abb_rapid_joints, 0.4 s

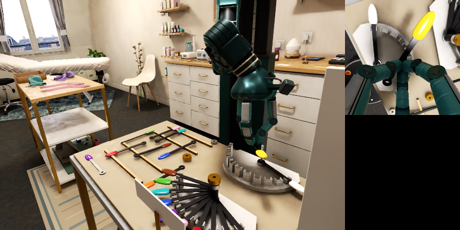R joints -24 24 92 43 -105 94, 470 259 130, 19 11 -98, 52 -85 0, 0, tips 0 -9 153, 7 4 152, -6 4 153. Torso joints 731. Base. Camera 942 424 377, -71 -61 -35, -63 77 -6
MoveAbsJ [-24.2,24.2,92.4,43.1,-105.1,94.0], vmax, fine, tool0;
g_MoveTo 0.0;
Set_thumb [0.0,-9.0,152.8];
Set_index [6.6,3.8,152.0];
Set_middle [-6.2,3.6,152.7];
Set_torso [730.9];
Set_base [0.0,0.0,0.0];

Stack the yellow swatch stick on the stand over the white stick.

MoveAbsJ [-32.7,34.6,71.6,41.8,-109.5,91.7], vmax, fine, tool0;
g_MoveTo 0.4;
Set_thumb [0.0,1.0,147.5];
Set_index [-3.4,-2.1,145.4];
Set_middle [5.5,-3.7,145.0];
